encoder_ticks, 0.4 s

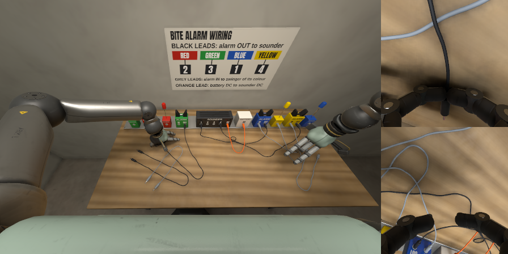R joints 108 88 -112 101 -78 6 -26, 429 -515 127, 10 14 -99, -64 76 4, 24, tips 0 -22 129, 23 102 130, 0 20 130, -23 103 129. L joints 85 34 -111 102 -65 -19 93, 523 168 0, 18 3 -98, -45 89 -6, 0, tips 0 12 127, 23 -98 134, 0 -5 129, -23 -89 139. Torso joints 791. Base. Head 0 52. Camera 130 -2 661, 62 0 -79, 0 -100 0
3272,3046,773,3198,1160,2119,1748,24,0,-22,129,23,102,130,0,20,130,-23,103,129,3014,2433,786,3206,1314,1828,3107,0,0,12,127,23,-98,134,0,-5,129,-23,-89,139,791,0,0,2048,2047,2637

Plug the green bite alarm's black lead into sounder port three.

3272,3047,773,3198,1160,2119,1748,24,0,-22,129,23,102,130,0,20,131,-23,103,129,3049,2438,809,3238,1261,1852,3139,0,0,-2,119,23,-89,140,0,16,114,-23,-79,144,791,0,0,2048,2045,2637
